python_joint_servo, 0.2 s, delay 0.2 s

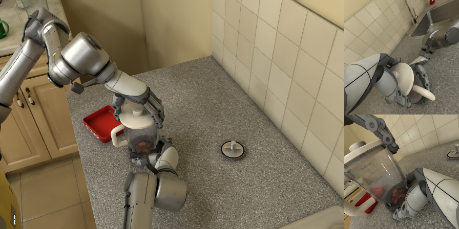R joints 81 78 -66 124 131 -23 45, 548 -67 25, -38 82 -42, 91 42 0, 83, tips 11 2 134, 25 101 136, 7 102 135, -11 43 65. L joints 120 48 -70 111 95 -74 62, 536 -66 149, 3 1 -100, -83 56 -1, 100, tips 10 3 134, 26 -115 133, 7 -110 136, -10 -109 132. Torso joints 449. Base. Camera 380 -735 768, 27 70 -67, 91 -40 -5
right.servo_j([1.414, 1.357, -1.155, 2.163, 2.280, -0.394, 0.785])
right.gripper.move(0.083)
right.move_thumb(0.011, 0.002, 0.134)
right.move_index(0.025, 0.101, 0.136)
right.move_middle(0.007, 0.102, 0.135)
right.move_ring(-0.011, 0.043, 0.065)
left.servo_j([2.099, 0.832, -1.229, 1.942, 1.656, -1.297, 1.078])
left.gripper.move(0.100)
left.move_thumb(0.010, 0.003, 0.134)
left.move_index(0.026, -0.115, 0.133)
left.move_middle(0.007, -0.110, 0.136)
left.move_ring(-0.010, -0.109, 0.132)
torso.move(0.449)
base.move(0.000, 0.000, 0.000)

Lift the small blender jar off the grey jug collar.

right.servo_j([1.417, 1.357, -1.159, 2.164, 2.276, -0.390, 0.788])
right.gripper.move(0.069)
right.move_thumb(0.015, 0.056, 0.124)
right.move_index(0.023, 0.075, 0.135)
right.move_middle(0.006, 0.074, 0.131)
right.move_ring(-0.011, 0.044, 0.062)
left.servo_j([2.295, 0.659, -1.410, 1.821, 1.700, -1.631, 1.786])
left.gripper.move(0.085)
left.move_thumb(-0.001, -0.046, 0.131)
left.move_index(0.022, -0.092, 0.138)
left.move_middle(0.007, -0.087, 0.136)
left.move_ring(-0.007, -0.098, 0.134)
